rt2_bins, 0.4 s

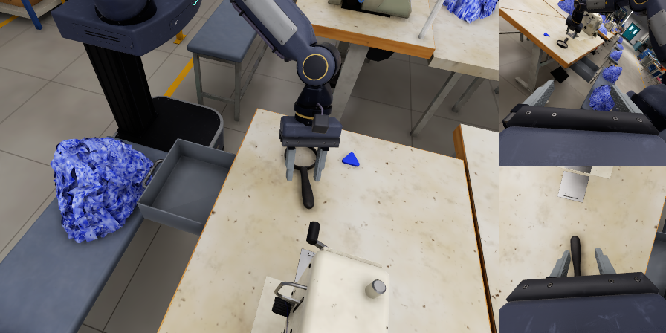R 659 -485 837, 13 -40 -91, -95 -32 0, 48. L 346 71 974, 25 -91 -32, -82 -38 42, 110. Camera 635 -874 1342, -14 59 -80, 95 30 5

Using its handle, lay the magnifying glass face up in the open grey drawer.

0 143 129 113 129 128 127 143 128 128 128 128 128 128 0
